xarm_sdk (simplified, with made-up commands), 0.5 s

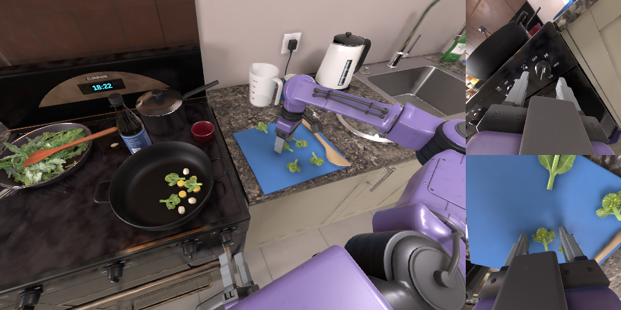R 473 -404 939, 0 0 -100, 44 -90 0, 61. L 238 -90 848, 99 -17 0, -11 -63 -77, 56. Base. Head -26 50. Camera 119 -34 1445, 58 -28 -77, -44 -90 0
right.set_servo_cartesian([473.2, -404.4, 939.0, -179.8, -0.2, 26.1])
right.set_gripper_position(551)
left.set_servo_cartesian([238.2, -90.0, 848.0, -90.1, -39.9, -99.7])
left.set_gripper_position(507)
base.move(0.0, 0.0, 0.0)
head.move(-25.9, 49.9)

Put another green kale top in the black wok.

right.set_servo_cartesian([473.3, -404.1, 934.8, -179.8, -0.3, 26.4])
right.set_gripper_position(515)
left.set_servo_cartesian([238.0, -89.7, 848.1, -90.1, -39.9, -99.7])
base.move(0.1, 0.0, 0.0)
head.move(-25.8, 49.9)
